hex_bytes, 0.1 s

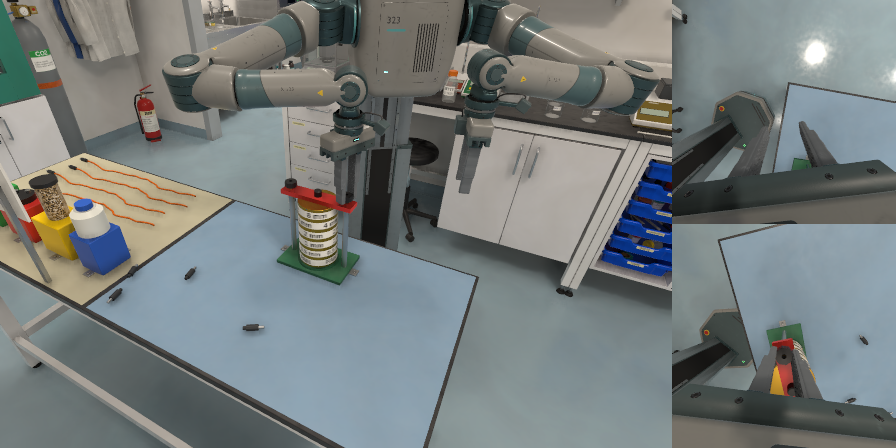R 33 476 803, 0 100 0, -74 0 -68, 27. L 316 443 823, 0 100 0, -15 0 -99, 56. Base. Camera 712, 1 57 82, 100 -2 0

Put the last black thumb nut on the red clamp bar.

800800800800800800FF980080080080080080090E800800800
